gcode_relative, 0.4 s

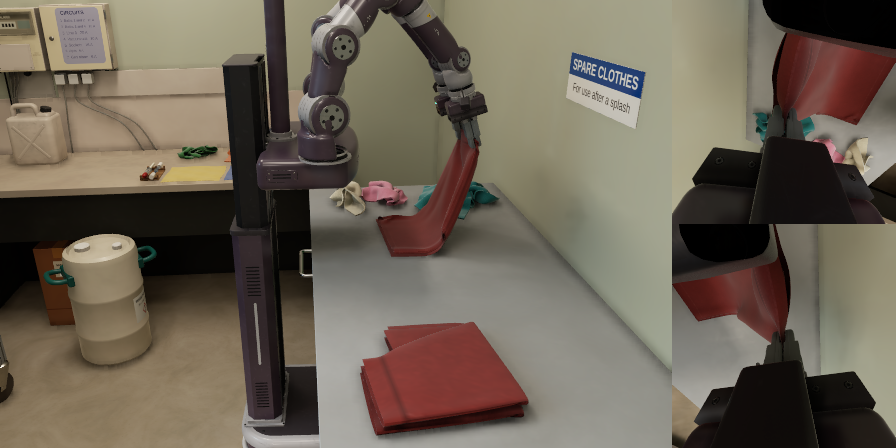R 458 -66 1121, 30 1 -95, 95 4 30, 6. L 453 67 1111, 30 1 -96, -95 -4 -30, 7. Base. Camera 71 -1607 1534, 1 92 -38, 100 -2 -2

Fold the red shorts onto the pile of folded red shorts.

T1 G91 G1 X-5.2 Y-3.9 Z56.3 A0.1 B-2.9 C0.2 S5.0
T2 G91 G1 X-6.9 Y-3.5 Z56.6 A0.1 B-2.7 C0.6 S2.1
